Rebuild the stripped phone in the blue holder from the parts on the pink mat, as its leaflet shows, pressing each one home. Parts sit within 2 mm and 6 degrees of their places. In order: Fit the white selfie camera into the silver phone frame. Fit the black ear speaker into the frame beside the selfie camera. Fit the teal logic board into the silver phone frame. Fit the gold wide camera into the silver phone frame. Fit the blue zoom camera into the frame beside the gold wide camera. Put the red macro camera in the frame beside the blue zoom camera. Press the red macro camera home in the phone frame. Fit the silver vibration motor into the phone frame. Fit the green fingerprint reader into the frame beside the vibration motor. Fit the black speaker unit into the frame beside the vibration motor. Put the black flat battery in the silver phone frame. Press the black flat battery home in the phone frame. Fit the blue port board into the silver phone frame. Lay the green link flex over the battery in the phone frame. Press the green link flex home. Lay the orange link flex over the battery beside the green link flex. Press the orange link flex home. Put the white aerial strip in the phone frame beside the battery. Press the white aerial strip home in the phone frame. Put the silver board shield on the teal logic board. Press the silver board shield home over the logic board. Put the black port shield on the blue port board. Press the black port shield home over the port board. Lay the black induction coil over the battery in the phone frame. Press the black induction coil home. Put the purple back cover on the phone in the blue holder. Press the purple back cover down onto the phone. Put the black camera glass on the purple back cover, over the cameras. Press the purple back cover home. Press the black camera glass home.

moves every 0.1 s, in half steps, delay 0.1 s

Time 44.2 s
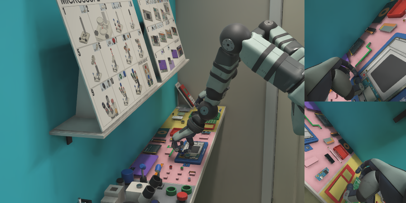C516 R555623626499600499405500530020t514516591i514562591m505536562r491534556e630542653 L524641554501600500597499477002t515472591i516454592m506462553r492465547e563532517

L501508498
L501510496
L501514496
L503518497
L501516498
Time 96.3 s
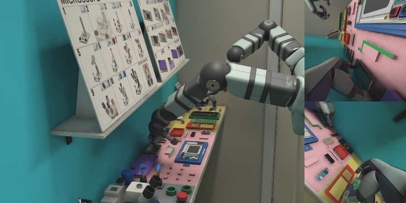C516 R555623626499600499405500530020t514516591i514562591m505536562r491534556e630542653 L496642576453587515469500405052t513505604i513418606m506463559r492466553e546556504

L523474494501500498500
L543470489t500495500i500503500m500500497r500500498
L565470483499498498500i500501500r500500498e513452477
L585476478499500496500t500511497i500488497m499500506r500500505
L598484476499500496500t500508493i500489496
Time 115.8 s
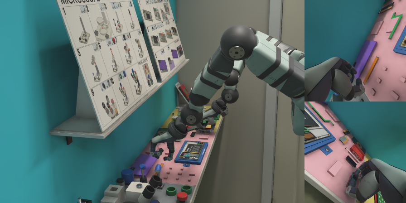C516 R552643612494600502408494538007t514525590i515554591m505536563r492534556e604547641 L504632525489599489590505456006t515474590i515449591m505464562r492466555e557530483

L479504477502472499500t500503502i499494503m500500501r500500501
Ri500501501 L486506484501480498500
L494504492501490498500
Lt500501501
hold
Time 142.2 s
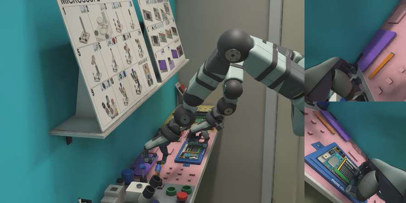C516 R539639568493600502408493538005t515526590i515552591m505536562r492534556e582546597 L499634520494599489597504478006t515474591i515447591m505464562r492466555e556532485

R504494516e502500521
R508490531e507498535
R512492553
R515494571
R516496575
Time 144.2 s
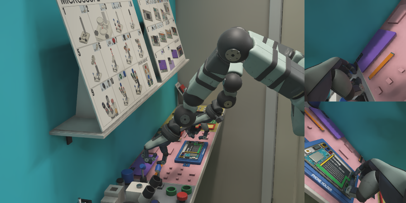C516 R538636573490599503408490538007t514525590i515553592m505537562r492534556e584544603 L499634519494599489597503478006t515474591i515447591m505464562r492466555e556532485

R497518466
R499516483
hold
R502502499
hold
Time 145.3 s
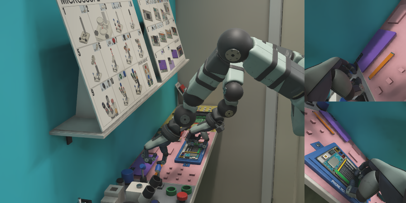C516 R538640568489599503408489538006t514526590i515553592m505537562r492534556e581547596 L499634520494599489597504478006t515474591i515447591m505464562r492466555e556532485

R501516502
R501516502t501499502
R499514504t501498503
R499506504t501498504
R499498504
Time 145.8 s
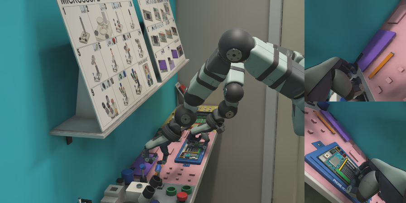C516 R538641568489599503408489538005t514527588i515553591m505537562r492534556e581548596 L499633519494599490597504478006t515474591i515447591m505464562r492466555e556532485

R499492502t501498504
R501490502
R504492501501500502500t501500502
Rt501501500
Rt500501498
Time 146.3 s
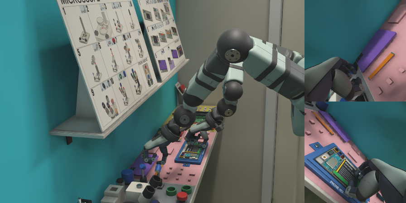C516 R537640568489599503408489538008t515524593i515553592m505537562r492534556e581547596 L499634520494599489597503478006t515474591i515447591m505464562r492466555e556532485

hold
R503496503t499498498i499502500 L502500501
R505488512500496500500t499495500i499506500 L502508501501500502500
R508480523498494499500t499491501i499509500 L503516503500500506500
R515474542499488498500t499492500i499508500e521480566 L503532503502500509500
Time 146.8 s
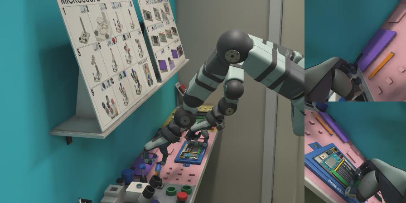C516 R538638569489599503407488536012t514522591i514557592m505537562r492534556e582546597 L499635519493599490597505478006t515474591i515447591m505464562r492466555e556533485

R522472562501484498500e534478593 L503542503502500509500
R526470584501478496500 L503540503502500507500
R529474596499474496500 L503530503
R532474599499474496500 L501518502
R536476600499472496500 L504510501
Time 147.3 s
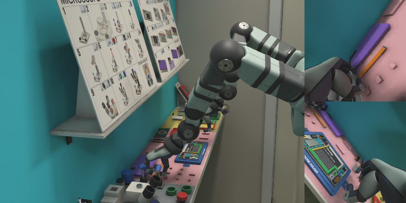C516 R544631589492600501402491519022t514516590i513563592m505537562r492534556e594540623 L499644520488599491597510478006t515474591i515447591m505464562r492466555e552539488

R534478599499472496500
R532480601499472496500e628538605 L502500499
R532480601501472496500e626548584
R532482601502472494500e617548563
R532484601502472494500
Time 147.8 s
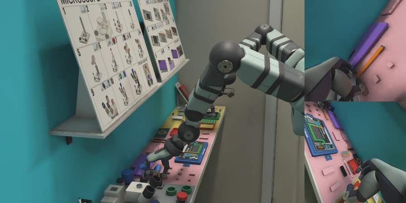C516 R553625618496600500400496491022t514516590i513563592m505537562r492534556e632549656 L499645520488599491597510478006t515474591i515447591m505464562r492466555e551540488

R530486598501472496500
R528490585501476496500
R523492571501480496500
R515496548501486498500
R510500530501490498500
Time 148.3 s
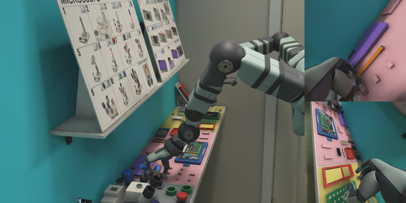C516 R559623638498600499404498473022t514516590i513563592m505537562r492534556e647556661 L499645520488599491597510478006t515474591i515447591m505464562r492466555e551540488

R507500512
R503498503
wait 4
R501498496
hold
R501498496
hold
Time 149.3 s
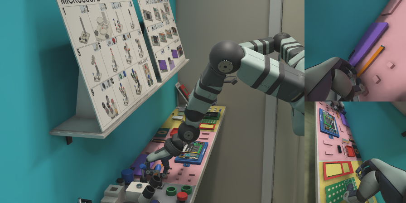C516 R560623641499600500405499470022t514516590i513563592m505537562r492534556e649557661 L499645520488599491597510478006t515474591i515447591m505464562r492466555e551540488

hold
L501500496t500498500i500501500
L501502496499500502500t500495500i501505500
hold
Lt500496500i500505500
Li500505500
Lt500497499i500505500
Lt500500499i500501499
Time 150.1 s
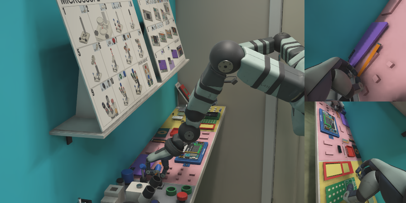C516 R560623641499600499405499470022t514516590i513563592m505537562r492534556e649557661 L499645520487599491597511478000t514470591i515453592m505464562r492466555e551540488

Lt501497497i501503497m500500499r500500499
L501502496502500501500m500500497r500500497
Lt501495498i501504498
Lm500500497
Lm500500497r500500498
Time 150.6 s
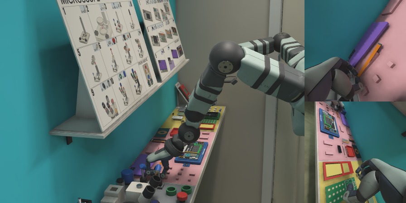C516 R560623641499600500405499470022t514516590i513563592m505537562r492534556e649557661 L499645520487599492597511478000t515471590i516453591m505464560r492466553e551540488

Lr500500498
hold
L501498498t500496498m500500497r500500498
L502492499
L507484504
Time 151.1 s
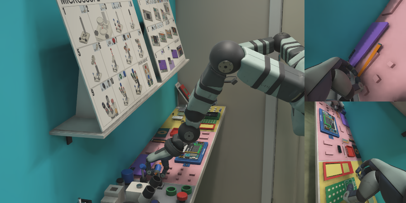C516 R560623641499600499405499470022t514516590i513563592m505537562r492534556e649557661 L499645520487599492597511478000t515470590i516453592m505463556r492466550e551540488

L513476512m500499499r500499499
L523472527500500500500
L536474541498500499500
L550476558
L557480568499500498500r499499499
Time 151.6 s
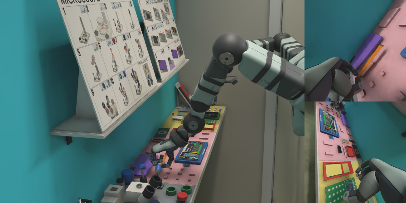C516 R560623641499600500405499470022t514516590i513563592m505537562r492534556e649557661 L506639529487599491597511478000t514470590i516453592m505462554r492465549e555535495

L564484576499500498500
L564490574
L562496574499502498500
L561500569
L553506561499500498500
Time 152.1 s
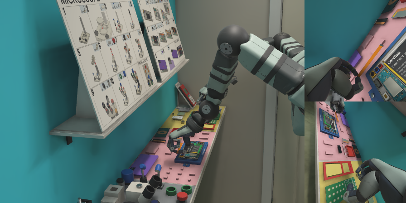C516 R560623641499600499405499470022t514516590i513563592m505537562r492534556e649557661 L521636547489599490597508477000t514470590i516453592m505462554r491464548e560532510

L544510550498500499500
L528514533
L516514517
L509510505
hold
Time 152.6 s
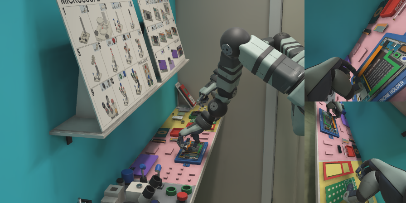C516 R560623641499600499405499470022t514516590i513563592m505537562r492534556e649557661 L529640557490599488597508477000t514470590i516453592m505462554r491464548e565536523

hold
L501498498
L501498498500502500500
R501498498 L501502498498508499500
L499506498498512499500
L501508498
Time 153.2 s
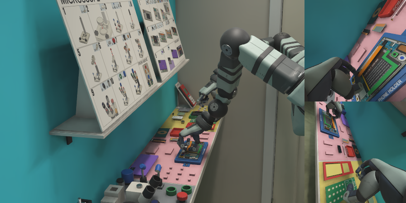C516 R560623641499600499405499470022t514516590i513563592m505537562r492534556e649557661 L529640557489599488596507474000t514470590i516453592m505462554r491464548e564536523

L501506498500504500500
hold
Lt500498499i500502499
Lt500501502i499499502m500501508r501502508
Lt500498502i500501502
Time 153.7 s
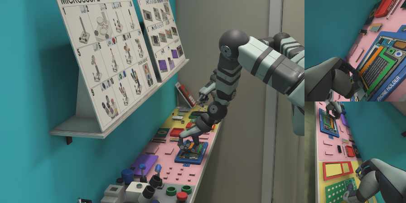C516 R560623641499600499405499470022t514516590i513563592m505537562r492534556e649557661 L529641557489599488595507470000t515467589i516456591m505463556r491465549e564536523

L501500498500498500500t500497501i500501501
L502500499499492502500t500495500
L502500499498488501500t500498498i500503498r500500499
Lt501498498i501504498m500500498r500500498
Lt501497498m500500497r500500497
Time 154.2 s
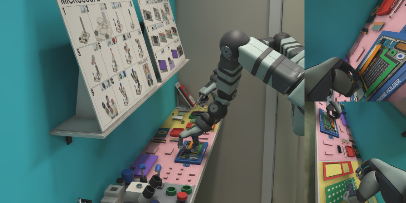C516 R560623641499600499405499470022t514516590i513563592m505537562r492534556e649557661 L529641557489598486597507476000t514466590i516457592m505464562r492466555e565537525

Lt501498499m500500498
Lt500499499i500501499
Lt500503500i499496500m500500501r500500501
Lt500507500i499491500m500500503r500500502
Lt500507500i498491500m500500502r500500503
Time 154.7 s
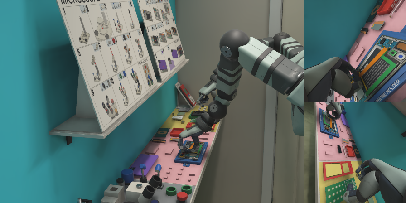C516 R560623641499600500405499470022t514516590i513563592m505537562r492534556e649557661 L529642557489598486597507476000t515469590i516454591m505464560r492466554e565537525

Lm500500502
Li499497500
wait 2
L501496498
L501490498
L503488505504500499500
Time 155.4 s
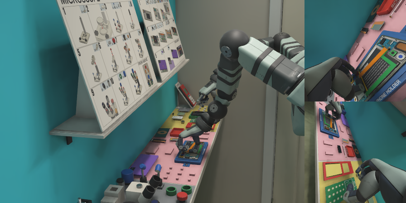C516 R560623641499600499405499470022t514516590i513563592m505537562r492534556e649557661 L529641557489598486597507476006t514474590i515447592m505464562r492466556e565537525

L504490516507500498500
L504494528514498496500
L504498543518498495500
L504502543518498495500
L503504532516500496500
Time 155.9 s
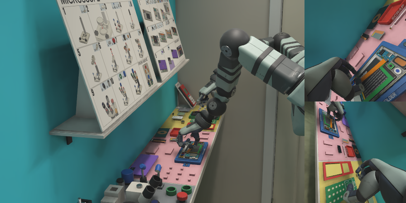C516 R560623641499600499405499470022t514516590i513563592m505537562r492534556e649557661 L530640565493600496597506477006t514474590i515447592m505464562r492466556e564537524

L503504518
L503500505504500499500
hold
hold
hold
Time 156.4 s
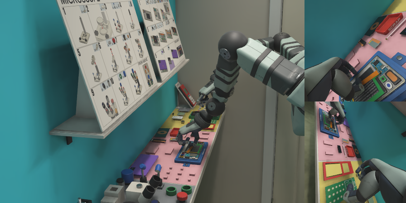C516 R560623641499600500405499470022t514516590i513563592m505537562r492534556e649557661 L530640569494600502597506478006t514474590i515447592m505464562r492466556e563538524

L506496508500506500500t500501500
L512494522500512500500
L521494537498520499500
L527498545498524501500
L524500538499522502500
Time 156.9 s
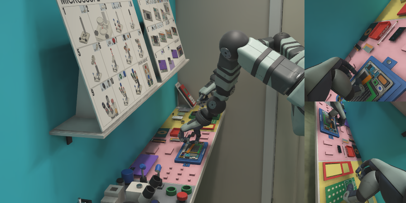C516 R560623641499600500405499470022t514516590i513563592m505537562r492534556e649557661 L533640575495600502594506468006t514474590i515447592m505464562r492466556e564538525

L518502526500516500500
L507502510
L503500503
hold
hold
L501502496e489510495
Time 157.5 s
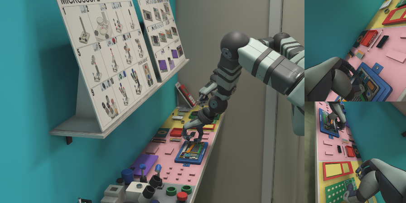C516 R560623641499600500405499470022t514516590i513563592m505537562r492534556e649557661 L536640580495600502591506459006t514474590i515447592m505464562r492466556e566538528

L501506496e483516493
L501508496502502501500e485516494
L501506498e488514497
L501504496500500500500e492510498
L501502496t500500501e496508501
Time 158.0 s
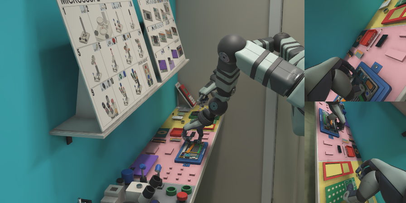C516 R560623641499600500405499470022t514516590i513563592m505537562r492534556e649557661 L536641580494600503591506458006t514474590i515447592m505464562r492466556e563541526

L499502498500496500500
L496502499500492500500t500501502
L494502498500492500500
L494502498500492500500
L494502498500490500500
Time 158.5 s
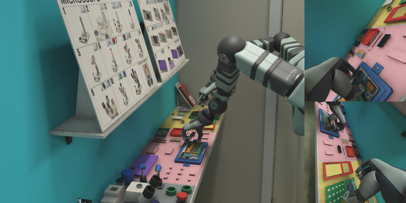C516 R560623641499600500405499470022t514516590i513563592m505537562r492534556e649557661 L535641580494600502592506462006t515474590i515447592m505464562r492466556e563542527

L496502499500490500500
L496502499500492500500
L496502499500492500500
hold
hold
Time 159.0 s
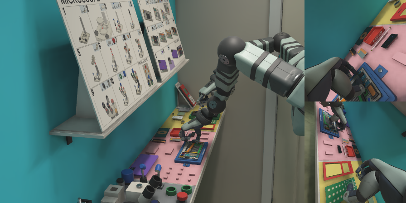C516 R560623641499600500405499470022t514516590i513563592m505537562r492534556e649557661 L534641580495600502595506470007t515475591i515447592m505464562r492466556e563543528

L501494496
L502488494
L498488485502496501500
L493492473502494501500t500500499
L489496459500492500500
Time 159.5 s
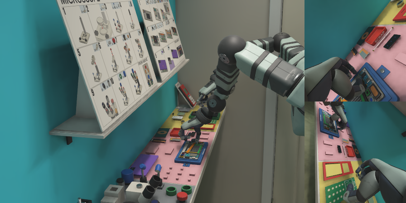C516 R560623641499600499405499470022t514516590i513563592m505537562r492534556e649557661 L533640578494600502596506472007t515475591i515447592m505464562r492466556e563541526

L485500450500492500500
L487502457502492501500
L492504469
L499502483500498500500
hold
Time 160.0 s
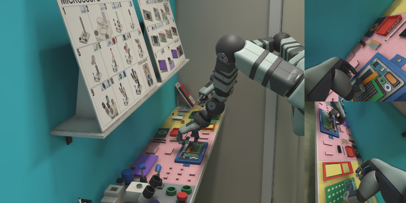C516 R560623641499600500405499470022t514516590i513563592m505537562r492534556e649557661 L530640569494600502597506478007t515475590i515447592m505464562r492466556e561540522

hold
hold
L506496510500506500500
L512494522500512500500
L521494537499520502500
